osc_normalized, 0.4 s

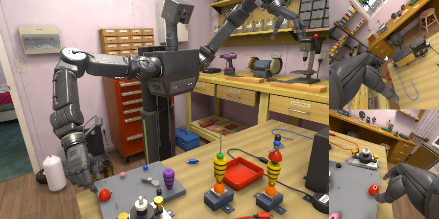R 377 -616 73, 19 29 -94, 84 -54 0, 27, tips 13 12 104, 13 67 105, 6 36 62, -8 34 55, -18 33 50. L 553 132 426, 0 0 -100, -100 0 0, 81, tips 13 10 103, 18 -89 104, 3 -90 105, -11 -90 102, -24 -88 86. Base. Camera 852 -763 419, -72 62 -31, 66 75 -5

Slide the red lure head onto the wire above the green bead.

[0.001, -0.006, -0.008, 0.000, 0.000, 0.000, 0.32, 0.000, 0.000, 0.000, 0.000, 0.000, 0.000, 0.000, 0.000, 0.000, 0.000, 0.000, 0.000, 0.000, 0.000, 0.000, 0.000, 0.000, 0.000, 0.000, 0.000, 0.000, -1.00, 0.000, 0.000, 0.000, 0.000, 0.000, 0.000, 0.000, 0.000, 0.000, 0.000, 0.000, 0.000, 0.000, 0.000, 0.000, 0.000, 0.000, 0.000]
